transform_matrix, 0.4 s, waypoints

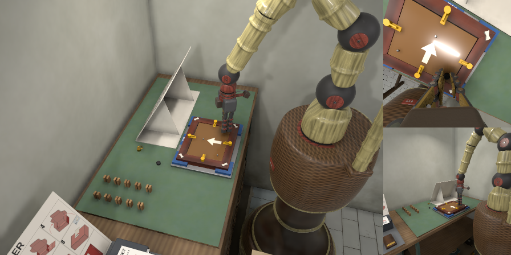R 383 -150 71, 0 0 -100, 17 -99 0, 15. Base. Camera 576 845 1035, -3 -72 -69, -100 7 -3
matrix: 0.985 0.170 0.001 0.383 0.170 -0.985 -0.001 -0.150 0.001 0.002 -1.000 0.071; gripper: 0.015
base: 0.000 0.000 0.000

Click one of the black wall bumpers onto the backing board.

matrix: 0.985 0.170 -0.005 0.383 0.170 -0.985 0.002 -0.150 -0.004 -0.002 -1.000 0.068; gripper: 0.000
